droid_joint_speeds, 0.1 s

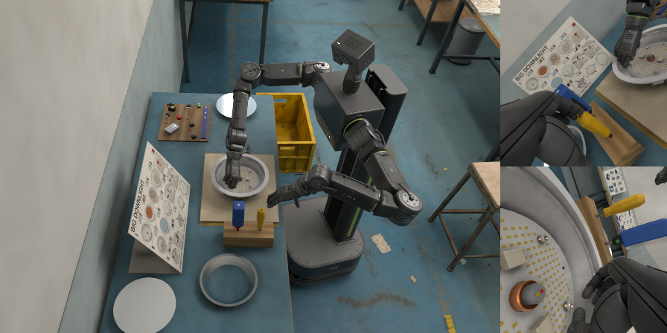R joints 91 19 -114 89 75 -20 -14, 552 69 56, 42 7 -91, 0 100 7, 7, tips 15 25 90, 15 53 92, 6 36 62, -8 34 55, -18 33 50. L joints 130 94 -115 127 91 -66 9, 418 333 224, 0 0 -100, -91 42 0, 81, tips 13 10 103, 18 -89 104, 3 -90 105, -11 -90 102, -24 -88 86. Torso joints 691. Base. Camera 847 1167 1410, -22 -64 -74, -96 28 5

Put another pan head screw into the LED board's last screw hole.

[0.02, -0.01, -0.03, -0.02, 0.16, 0.01, -0.10, 0.92, 0.000, 0.000, 0.000, 0.000, 0.000, 0.000, 0.000, 0.000, 0.000, 0.000, 0.000, 0.000, 0.000, 0.000, 0.000, -0.01, 0.00, -0.01, 0.00, -0.01, 0.01, 0.00, 0.00, 0.000, 0.000, 0.000, 0.000, 0.000, 0.000, 0.000, 0.000, 0.000, 0.000, 0.000, 0.000, 0.000, 0.000, 0.000, 0.004, 0.000, 0.000, 0.00]
